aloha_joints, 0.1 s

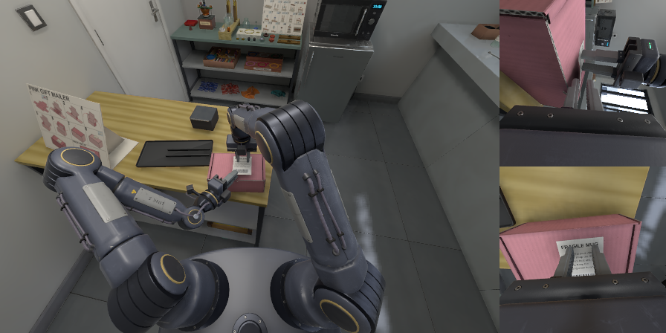R joints -46 60 -32 76 10 58 22, 516 27 112, 1 -1 -100, -3 -100 1, 30. L joints 38 63 32 142 149 66 -145, 431 60 120, 82 -55 -18, 15 -10 98, 12. Torso joints 554. Base. Head 0 54. Camera 45 1 718, 58 0 -81, 0 -100 0
[0.659, 1.101, 0.550, 2.470, 2.592, 1.156, -2.524, 0.11, -0.803, 1.039, -0.552, 1.325, 0.170, 1.019, 0.390, 0.27, 0.554, 0.000, 0.000, 0.000, -0.001, 0.949]

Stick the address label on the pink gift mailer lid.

[0.748, 1.040, 0.522, 2.537, 2.501, 1.144, -2.496, 0.11, -0.800, 1.051, -0.551, 1.322, 0.170, 1.016, 0.391, 0.27, 0.554, 0.000, 0.000, 0.000, -0.002, 0.947]
